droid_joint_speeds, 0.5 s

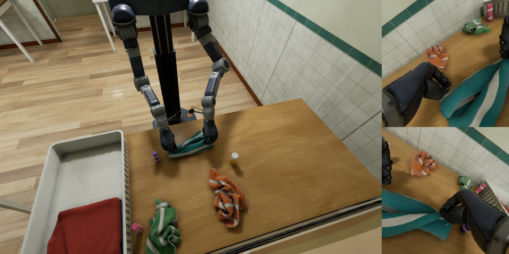R joints -4 30 -9 61 1 -43 18, 658 -93 870, 18 17 -97, 98 -3 17, 0, tips 15 45 124, 22 51 126, 4 56 126, -12 44 119, -27 49 109. L joints 23 47 -71 59 21 -38 45, 665 89 871, 16 -18 -97, -98 3 -17, 0, tips 12 -44 122, 23 -49 125, 4 -55 125, -13 -51 122, -28 -53 109. Torso joints 670. Base. Camera 1154 -122 1733, -58 15 -80, 26 96 -1

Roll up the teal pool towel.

[0.00, -0.07, -0.01, 0.12, 0.03, -0.16, -0.02, 1.00, 0.000, 0.000, 0.000, 0.000, 0.000, 0.000, 0.000, 0.000, 0.000, 0.000, 0.000, 0.000, 0.000, 0.000, 0.000, 0.11, -0.09, -0.01, 0.25, -0.06, -0.25, 0.04, 0.67, 0.000, 0.041, 0.002, 0.000, -0.043, 0.001, 0.000, -0.031, 0.000, 0.000, -0.039, 0.000, 0.000, -0.038, 0.001, 0.000, 0.000, 0.000, 0.000]
